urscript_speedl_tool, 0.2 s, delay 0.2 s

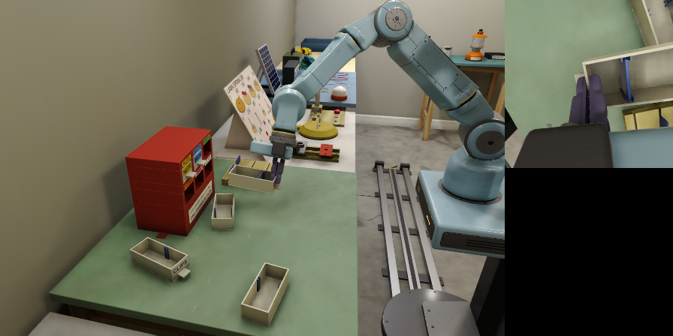R 58 451 839, -18 90 -39, -95 -6 30, 1. Base. Camera 552, 0 45 89, 100 1 0

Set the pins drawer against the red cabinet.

speedl(in_tool([0.085, 0.085, 0.037, -0.04, -0.01, 0.03]), a=5)
rq_move(255)
set_base([0.000, 0.000, 0.00])
